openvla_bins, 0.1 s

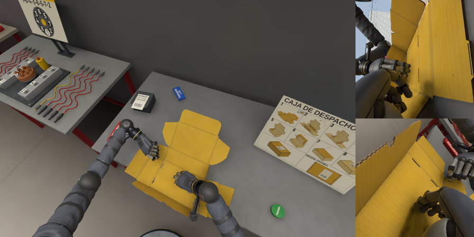R 43 325 847, 15 40 91, -89 -35 30, 85, tips 14 -4 125, 20 96 125, 4 96 125, -13 98 122, -28 96 107. L -102 179 955, 79 30 54, -21 -70 69, 26, tips 16 -19 107, 16 -75 107, 6 -43 74, -10 -40 66, -21 -39 60. Base. Camera 1702, -8 -55 -83

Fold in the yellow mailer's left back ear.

128 128 128 128 128 128 181 128 128 128 128 128 128 128 128 128 128 128 128 128 128 128 129 130 121 128 127 126 67 128 128 128 128 128 128 128 128 128 128 128 128 128 128 128 128 128 128
